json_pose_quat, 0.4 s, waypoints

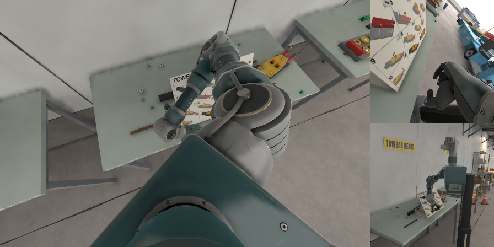R 187 -212 88, 0 -3 -100, -62 -79 2, 18, tips 17 23 107, 17 70 108, 6 43 74, -10 40 66, -21 39 59. Base. Head -49 69. Camera 88 -47 732, 24 -27 -93, -76 -65 0
{"arm": {"position": [0.187, -0.212, 0.088], "rotation": [0.014, 0.945, -0.326, 0.003], "gripper": 0.018, "thumb": [0.017, 0.023, 0.107], "index": [0.017, 0.070, 0.108], "middle": [0.006, 0.043, 0.074], "ring": [-0.010, 0.040, 0.066], "little": [-0.021, 0.039, 0.059]}, "base": [0.000, 0.000, 0.000], "head": [-0.859, 1.200]}

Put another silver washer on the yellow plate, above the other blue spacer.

{"arm": {"position": [0.329, -0.124, 0.080], "rotation": [0.015, 0.949, -0.316, 0.002], "little": [-0.022, 0.039, 0.058]}, "head": [-0.858, 1.200]}
